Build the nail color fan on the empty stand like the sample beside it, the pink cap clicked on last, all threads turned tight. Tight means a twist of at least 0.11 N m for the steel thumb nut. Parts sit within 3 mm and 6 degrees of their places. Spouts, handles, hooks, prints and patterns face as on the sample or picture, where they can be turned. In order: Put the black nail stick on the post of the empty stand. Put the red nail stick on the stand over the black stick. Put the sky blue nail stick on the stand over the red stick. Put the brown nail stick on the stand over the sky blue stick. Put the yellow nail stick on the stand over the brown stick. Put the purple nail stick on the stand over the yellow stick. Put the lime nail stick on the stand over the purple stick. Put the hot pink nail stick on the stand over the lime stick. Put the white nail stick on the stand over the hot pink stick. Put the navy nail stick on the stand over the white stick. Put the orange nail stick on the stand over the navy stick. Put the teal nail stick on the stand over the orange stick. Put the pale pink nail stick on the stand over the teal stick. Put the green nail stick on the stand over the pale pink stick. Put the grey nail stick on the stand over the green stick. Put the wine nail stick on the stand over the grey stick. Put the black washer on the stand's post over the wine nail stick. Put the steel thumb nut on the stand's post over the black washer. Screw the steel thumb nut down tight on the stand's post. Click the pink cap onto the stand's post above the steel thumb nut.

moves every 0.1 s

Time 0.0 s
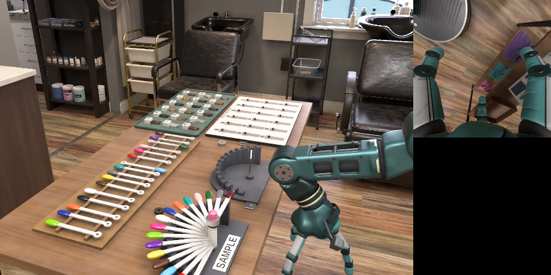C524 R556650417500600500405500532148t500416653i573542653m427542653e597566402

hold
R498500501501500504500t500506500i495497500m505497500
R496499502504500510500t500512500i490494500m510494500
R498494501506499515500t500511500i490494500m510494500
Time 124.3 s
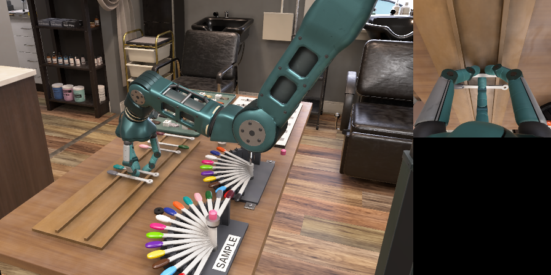C524 R455618465500600500562500421012t500487651i512507651m487508652e525570422

Rt500507496m511494494
Rt500506497m510494495
Rt500504498i495497497
hold
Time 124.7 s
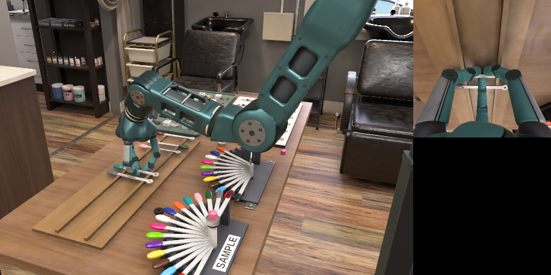C524 R455618466500600500562500421008t500489650i510506650m487508652e525570422

Ri495498498
R500497500t500504499i496498498
R500491500
R509485501500503501500i495498498m511493494
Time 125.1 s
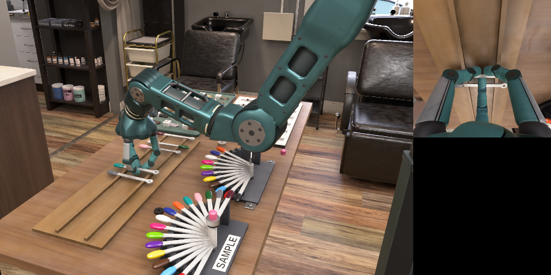C524 R456616466500600500561500421009t500489651i510506650m487508652e525570422

R525482502499508501500
R543483504498513501500i495499498m511493494
R555484505498516502500i495499497m511493494
R561485506498518502500i495499497m511493494
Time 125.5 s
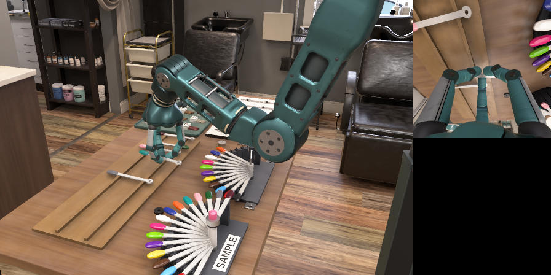C524 R474609467496600498545500411009t500489651i510506650m487508652e535574420

R563485506497519502500i495499498m511493494
R563485506497520501500t499504498i495500498m511493494
R563486506497520501500t499504498i495500498m511492494
R561486505497519501500t499504498i495500498m511492494
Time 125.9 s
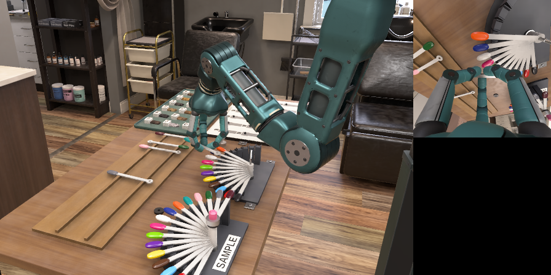C524 R501603470492600496518497402009t500489651i510506650m487508652e548577415

R559486505497518501500t499504498i495500498m511492494
R551488505498516501500t499503498i495500498m511492494
R539492504499512501500t499503498i495500498m511492494
R523497503499507500500t499503498i495500498m511492493
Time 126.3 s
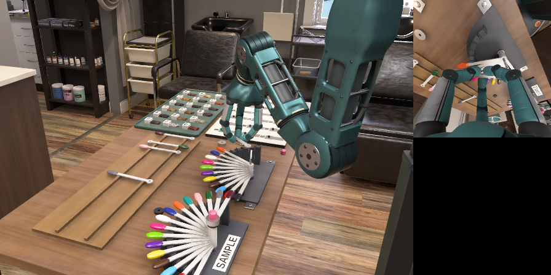C524 R520598472488599495498495400009t500489651i510506650m487508652e555578412

R510503501499503499500t499504498i495500498m511492493
R502505501t499504498i495501498m511492493
R500504500t499504498i495501498m511492494
Rt499504498i495501498m511492494
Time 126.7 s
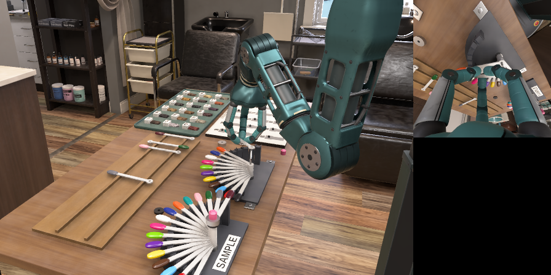C524 R521600472489599495496494400009t500489651i510506650m487508651e555578411

Rt499504499i495501499m511492494
Rt499503499i495501499m511492494
Rt499503498i495501498m511492493
Rt499503498i495501498m511492493
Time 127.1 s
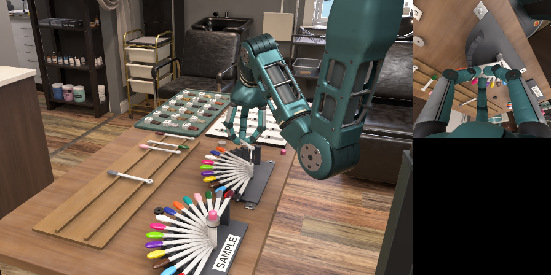C524 R521600472489599495496494400009t500489651i510506650m487508651e556578411

R499502500502501499500t499503498i495501498m511492493
R498504500504501497500t499504499i495501499m511492494
R499505500504500496500t499504499i495501499m511492494
R500505500t499504498i495501498m511492493
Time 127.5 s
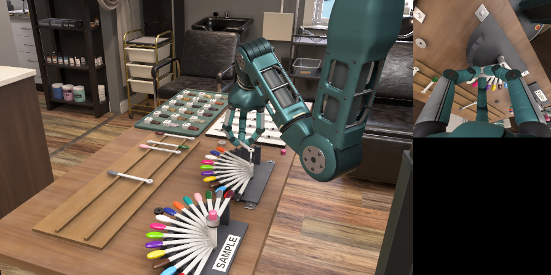C524 R521601472493600499495499400009t500489651i511506651m487508652e556579409

R500504500t499503498i495501498m511492493
R499502501t499503498i495501498m511492493
Rt499503498i495502498m511492493
R499500500t499503498i495502498m511492493
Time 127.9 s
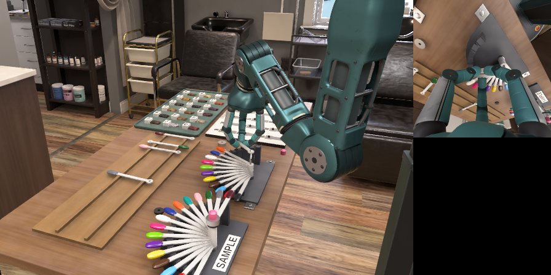C524 R521602472493600499495499400009t500489651i511506650m487508651e556579409

Rt499503498i495502498m511492493
R500500499t499503499i494502499m511492494
Rt499503499i494502498m511492493
Rt499503499i494502498m511492493
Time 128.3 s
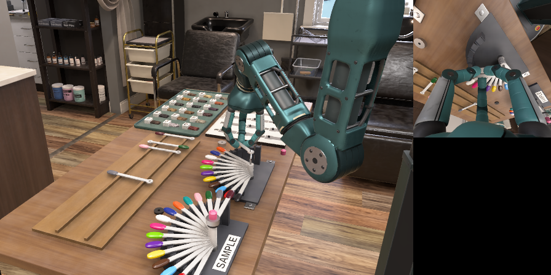C524 R521602472493600499496499400009t500488651i511506650m487507651e557579408

Rt499503498i494502498m511492493
Rt499503499i495502499m511492494
Rt499503499i495502499m511491494
R500501500t499503499i494502498m511491493
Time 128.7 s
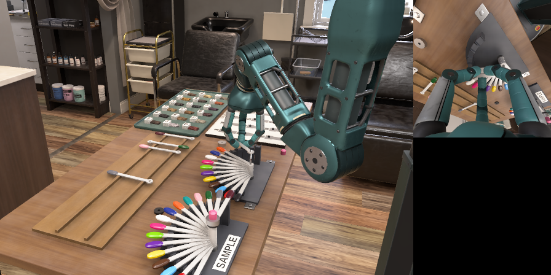C524 R521602472493600499496499400009t500488651i511506651m487508652e557579408

R500504500t499503498i494502498m511491493
R500509501500501500500t499503498i494502498m511491493
R500514500499501500500t499503498i495503498m511491493
R500514500t499503499i494503498m511491493
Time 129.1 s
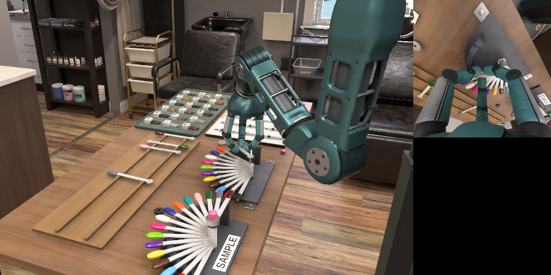C524 R521606472493600499495498400009t500488650i511506650m487507651e557579407

R500511500t499503499i494503499m511491493
R499507500t499503499i494503499m511491493
Rt499503499i495503499m511491493
Rt499503498i494502498m511491493
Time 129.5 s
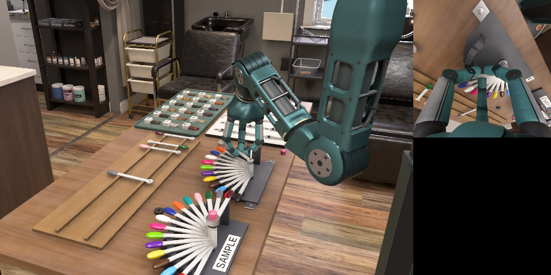C524 R521609472493600498495498400009t500488651i511506651m487507651e558579406

Rt499503498i494502498m511491493
Rt499503498i494502498m511491493
R501500498t500502500i497501499m506495497
R503500495t500500501i500500501m501500500
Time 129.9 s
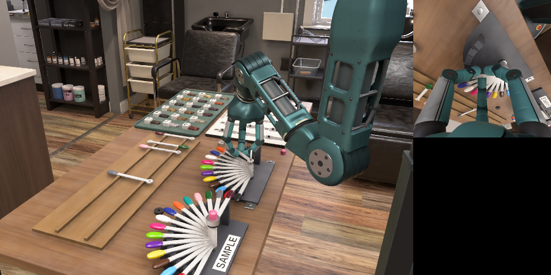C524 R521609472493600499495498400010t500488651i511506651m487508652e558579406

R504500494t500499500i501501500m499500500
Rt500498499i502501500m499501499
R502501497t500498500i503502500
Rt500497500i503502500m498501500
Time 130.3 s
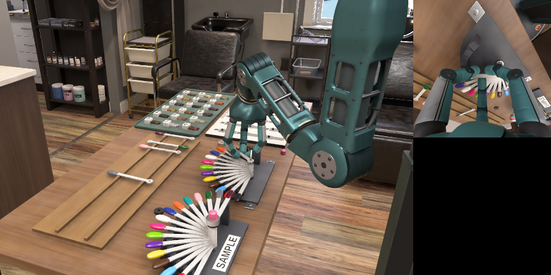C524 R522609470493600498495498400015t500486651i513508651m485509651e559579404

Rt500494501i506504501m495503501
Rt500494501m494503501
Rt500495501i504502501m494504501
R499499500t500495501i503502501m493504502
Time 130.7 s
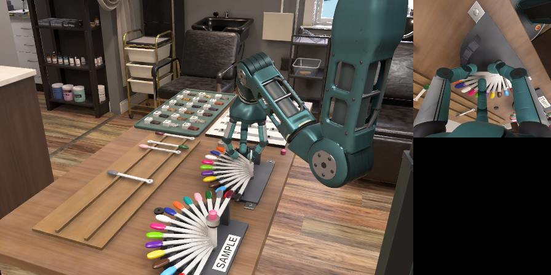C524 R522609470493600498495498400028t500479652i518511652m479512652e559579404

R500493500t500492501i506504501m494504501
R497487502500499500500t500494500m497502500
R485485508500495500500
R470487515500490499500
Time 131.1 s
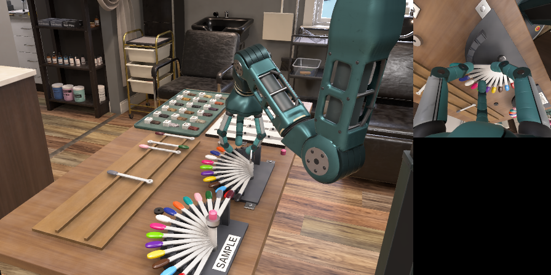C524 R518604472493600498499498400039t500472652i524514653m475514652e557579408

R457492522501485498500
R448496525501482498500
R445499527501481499500
R446501527501481499500
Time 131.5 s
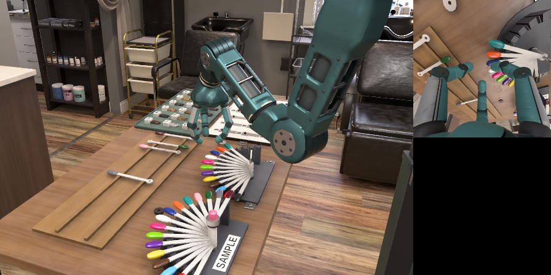C524 R497602483497600498525499403040t500472652i524514653m475514652e544576422

R447503527502481499500
R447505526502482499500
R448508525501483499500
R453510523501484500500
